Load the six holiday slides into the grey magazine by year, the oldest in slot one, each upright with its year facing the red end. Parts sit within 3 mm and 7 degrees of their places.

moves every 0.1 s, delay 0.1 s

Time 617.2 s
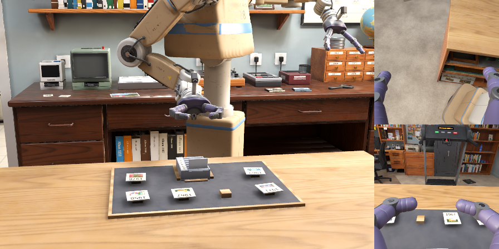C514 R507563507510508401401500489049t500467631i500533632e458528593 L645530639514568428404490472126t500575646i500426647e619480742

R499498500
hold
hold
hold
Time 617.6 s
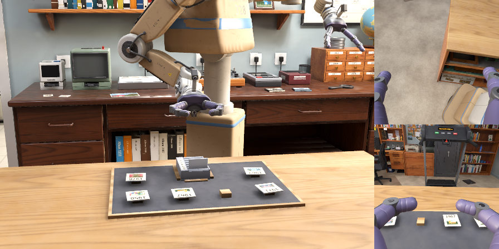C514 R507562507510508401401500490049t500467631i500533632e459526593 L645529639514568428405490472126t500575646i500426647e619478742

B500500499
B500502490
B501504474
B502507456
B503509443
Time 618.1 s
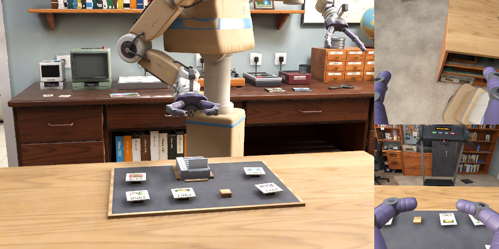C514 R503562509507508401400500493049t500467631i500533632e457526596 L645529636512568427404490475126t500575646i500426647e622478740

B503510437
B502510435
B502508443
B502507456
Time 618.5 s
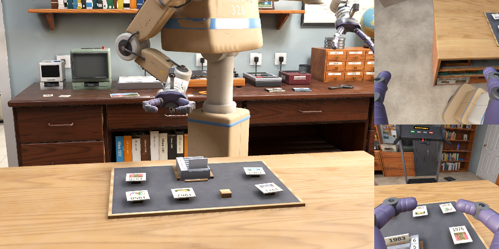C514 R484562519489508401401500511049t500467631i500533632e454526612 L646529619498568427401490493126t500575646i500426647e642478724

B501504473
hold
R498499500 L498498500
hold
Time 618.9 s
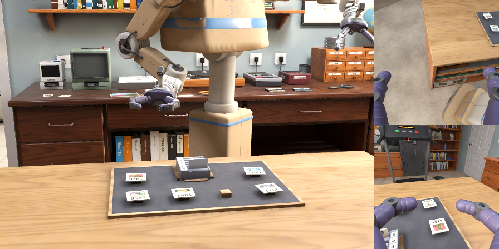C514 R474562525481508402402500519049t500467631i500533632e453526620 L645529610492568427401490502126t500575646i500426647e651478715

hold
hold
Rt500499501i500501501
Rt500492507i500508507
